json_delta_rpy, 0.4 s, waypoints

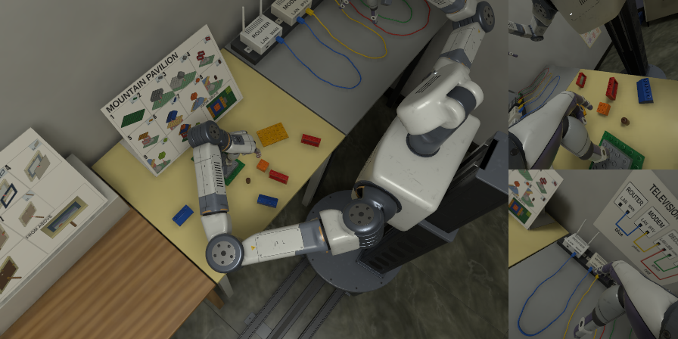R 402 -400 255, 0 0 -100, 100 0 0, 96, tips 15 -12 123, 21 106 124, 4 106 125, -13 107 122, -28 104 102. L 463 165 79, 0 0 -100, 62 78 0, 55, tips 15 1 124, 15 -94 126, 6 -43 74, -10 -40 66, -21 -39 60. Base. Camera 148 585 1252, 21 -32 -92, -83 -56 0

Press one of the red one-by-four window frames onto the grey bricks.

{"right": {"position": {"x": -0.1, "y": 0.0, "z": -0.3}}, "left": {"position": {"x": -78.3, "y": -21.5, "z": -1.1}, "rotation": {"roll": 0.0, "pitch": 0.2, "yaw": -27.5}, "grip": 0.57, "thumb": {"thumb_x": 0.1, "thumb_y": 0.0, "thumb_z": 0.0}, "index": {"index_x": 0.2, "index_y": 0.7, "index_z": -0.3}, "middle": {"middle_x": 0.0, "middle_y": -0.1, "middle_z": -0.4}, "ring": {"ring_x": 0.0, "ring_y": 0.0, "ring_z": -0.2}, "little": {"little_x": 0.7, "little_y": -0.1, "little_z": -0.5}}}
